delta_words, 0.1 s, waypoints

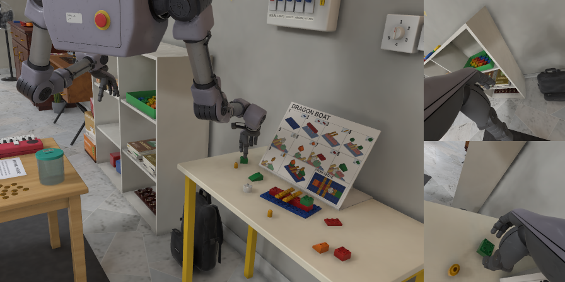R 168 602 1522, 0 100 0, -5 0 100, 50, tips 15 14 124, 23 79 125, 5 79 125, -11 40 66, -27 38 59. L -445 428 1690, 0 100 0, -39 0 -92, 96, tips 15 12 123, 26 -105 124, 5 -106 125, -16 -106 122, -40 -102 103. Base. Camera 647, 2 34 94, 100 -5 0

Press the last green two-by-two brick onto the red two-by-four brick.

R down 9 away 1 tipaway 0 close 8t500504500i500496500m500496500r500501499l500500500 L right 0 B500500500
